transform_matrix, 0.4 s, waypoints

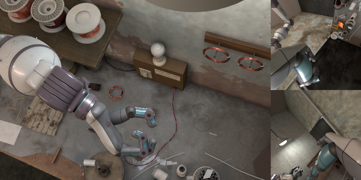R 610 -64 791, -10 98 -17, 97 13 21, 119, tips 21 -14 152, 30 130 154, 6 130 155. L 617 360 692, 99 0 -12, 6 85 53, 13, tips 24 -34 133, 26 -82 135, 8 -54 93. Camera 669 187 1417, -13 37 -92, 99 0 -14
right matrix: -0.227 0.969 -0.098 0.610 0.145 0.133 0.980 -0.064 0.963 0.208 -0.170 0.791; gripper: 0.119; thumb: 0.021 -0.014 0.152; index: 0.030 0.130 0.154; middle: 0.006 0.130 0.155
left matrix: -0.099 0.063 0.993 0.617 0.533 0.846 -0.001 0.360 -0.840 0.530 -0.118 0.692; gripper: 0.013; thumb: 0.024 -0.034 0.133; index: 0.026 -0.082 0.135; middle: 0.008 -0.054 0.093

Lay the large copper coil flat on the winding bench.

right matrix: -0.226 0.969 -0.098 0.610 0.145 0.133 0.981 -0.064 0.963 0.207 -0.170 0.791
left matrix: -0.194 0.083 0.978 0.615 0.104 0.993 -0.063 0.352 -0.976 0.089 -0.201 0.670; gripper: 0.014; thumb: 0.024 -0.034 0.134
